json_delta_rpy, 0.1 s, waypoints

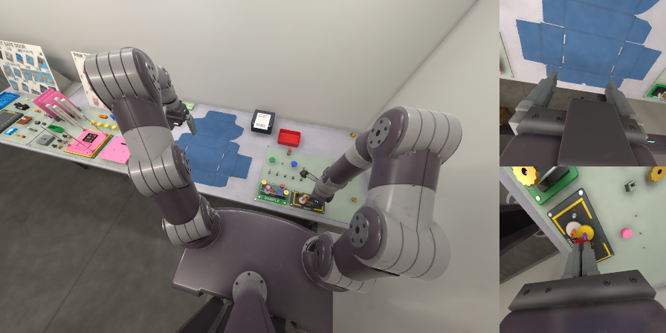R 296 -189 51, -1 0 -100, 94 -34 -1, 7. L 417 417 212, 0 0 -100, 0 -100 0, 94. Base. Camera 7 17 753, 48 12 -87, 24 -97 0

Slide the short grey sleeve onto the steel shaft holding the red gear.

{"right": {"position": {"x": 0.1, "y": 0.0, "z": 0.0}, "rotation": {"roll": 0.1, "pitch": 0.0, "yaw": 0.2}, "grip": 0.19}, "left": {"position": {"x": 0.4, "y": -0.6, "z": 0.1}, "rotation": {"roll": 0.0, "pitch": -0.1, "yaw": 0.0}}, "base": {"forward": 0.1, "left": 0.0, "turn_left": 0.0}}
